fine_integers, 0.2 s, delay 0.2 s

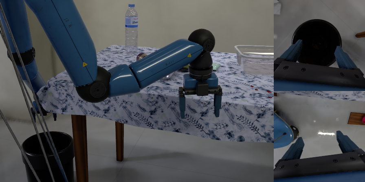R 531 -286 753, 10 3 -99, 86 -50 7, 94. L 231 581 434, 11 44 -89, 97 -24 0, 94. Camera -62 -963 1145, 45 82 -34, 88 -48 1
53144,-28609,75314,26956,15599,1524,9400,23122,58113,43443,-22116,-17265,-5303,9386

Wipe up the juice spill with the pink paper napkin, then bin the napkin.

53129,-28644,75314,26959,15600,1531,9400,23159,58083,49393,-22103,-17265,-5338,9386
